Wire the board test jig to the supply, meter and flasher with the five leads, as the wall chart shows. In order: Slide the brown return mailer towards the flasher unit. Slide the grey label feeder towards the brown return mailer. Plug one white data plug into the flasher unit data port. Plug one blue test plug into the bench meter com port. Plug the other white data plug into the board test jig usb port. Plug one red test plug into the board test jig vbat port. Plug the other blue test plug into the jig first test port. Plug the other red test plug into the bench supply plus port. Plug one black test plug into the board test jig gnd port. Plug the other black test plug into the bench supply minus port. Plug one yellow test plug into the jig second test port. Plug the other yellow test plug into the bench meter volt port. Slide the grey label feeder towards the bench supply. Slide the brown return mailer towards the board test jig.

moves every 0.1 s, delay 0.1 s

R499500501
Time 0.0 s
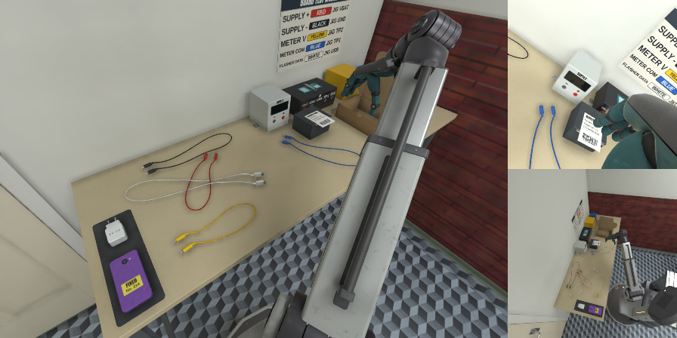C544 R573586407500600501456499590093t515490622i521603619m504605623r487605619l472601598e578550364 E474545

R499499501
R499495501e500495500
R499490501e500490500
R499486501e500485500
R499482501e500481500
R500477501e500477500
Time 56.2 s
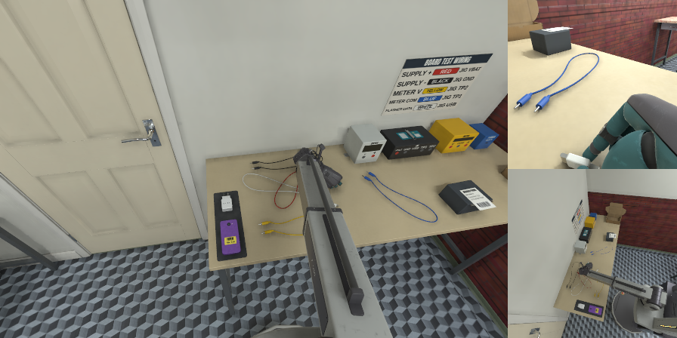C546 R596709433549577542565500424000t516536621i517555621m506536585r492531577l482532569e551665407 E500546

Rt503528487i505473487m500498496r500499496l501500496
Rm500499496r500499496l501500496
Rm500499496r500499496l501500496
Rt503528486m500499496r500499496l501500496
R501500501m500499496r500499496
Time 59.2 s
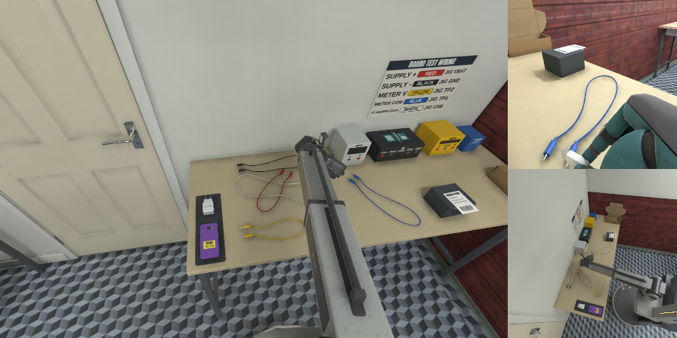C546 R600693435548577542566500425000t519536622i517553620m507533570r492528564l483531556e555652409 E500546

B513438500
Rt504533482 B514434500
B515432500
B515431500
B514431500
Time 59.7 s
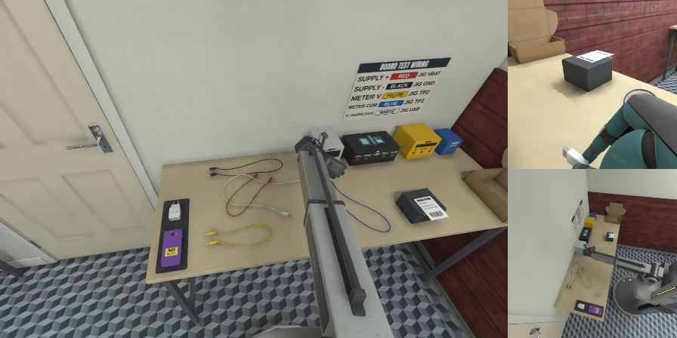C546 R597692439549577542565500424000t520536622i517553620m507533570r492528564l483531556e551651413 E500546

B514432500
Rt502533482 B514433500
B513436500
B513440500
B512444500
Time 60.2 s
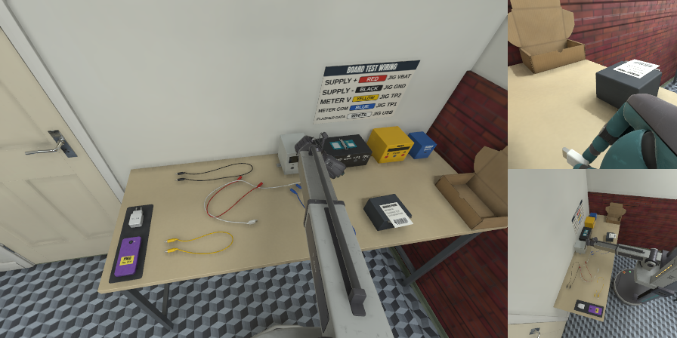C547 R598696434548577542566500425000t519536622i517553620m507533570r492528564l483531556e552654407 E500546

B511449500
B509456500
B508462500
B506469500
B505477500
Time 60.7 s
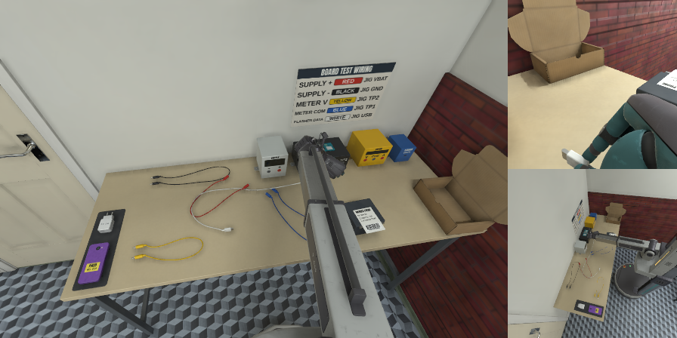C546 R599694434549577542565500424000t518536622i517554620m507533570r492528564l483531556e554653408 E500546

B503485500
hold
hold
hold
hold
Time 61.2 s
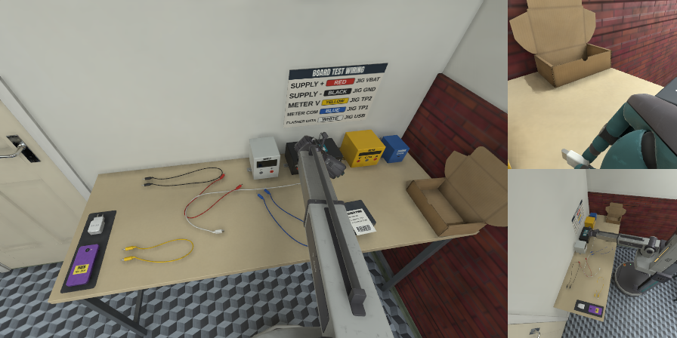C546 R597692436549577542565500424000t518536622i517554620m507533570r492528564l483531556e551650410 E500546

hold
hold
hold
hold
R499500499502497502500t503533482
R498500497504494504500
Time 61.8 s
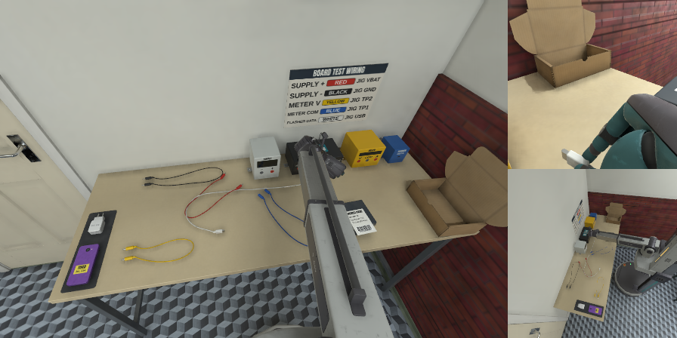C546 R597692436548577542566500425000t518536622i517554620m507533570r492528564l483531556e552650410 E500546

R496499494506491507500
R494499493509487510500
R493499491511482514500
R492500489511479517500
R491500489510477520500
